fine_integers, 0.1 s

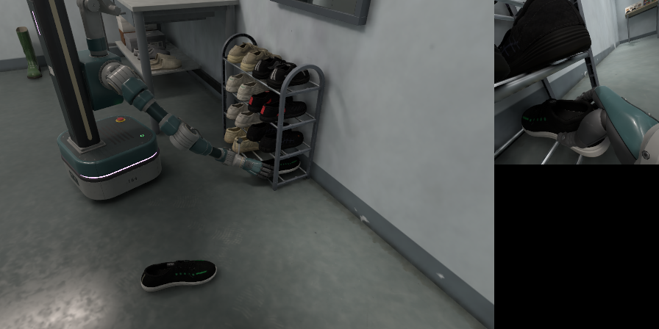R 572 -555 68, 83 -25 -51, -14 -96 25, 63, tips 26 5 125, 22 88 129, 3 80 126, -15 78 123, -34 73 111. Base. Camera -503 -1473 1057, 58 58 -57, 72 -70 2
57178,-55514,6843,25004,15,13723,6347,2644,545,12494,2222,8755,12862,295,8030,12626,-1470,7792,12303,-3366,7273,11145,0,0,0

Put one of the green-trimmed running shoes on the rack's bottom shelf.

57188,-55537,6771,24945,15,13709,6843,1347,295,12544,2122,9555,12662,295,9279,12626,-1520,9141,12303,-3265,7872,11145,-1,-7,0
